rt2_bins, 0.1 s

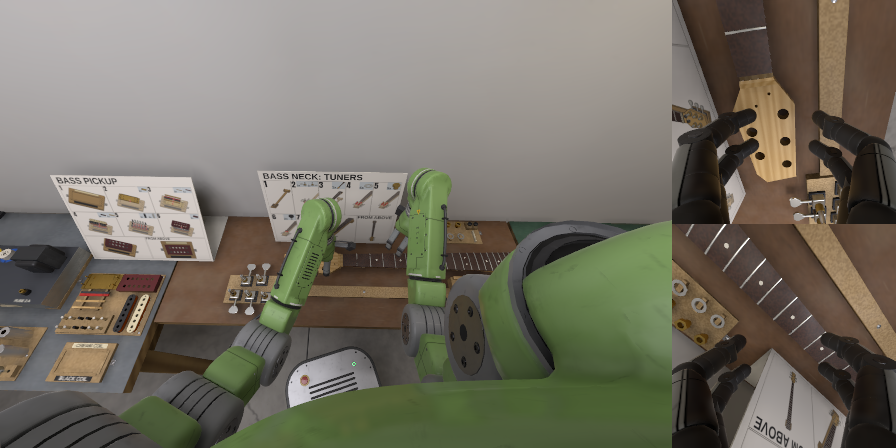R 400 -328 115, 0 0 -100, -52 85 0, 78, tips 18 -47 147, 18 47 147, -18 47 147, -18 -47 147. L 418 -72 75, -1 2 -100, -90 43 1, 58, tips 18 37 146, 18 -37 146, -18 -36 146, -18 37 146. Base. Head -16 57. Camera 100 -21 788, 52 -15 -84, -28 -96 0

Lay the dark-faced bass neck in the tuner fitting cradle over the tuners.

0 121 109 124 128 127 140 97 128 128 128 128 128 128 128 128 128 128 128 128 128 109 125 128 128 134 138 128 128 128 128 128 128 128 128 128 128 128 128 128 128 128 128 128
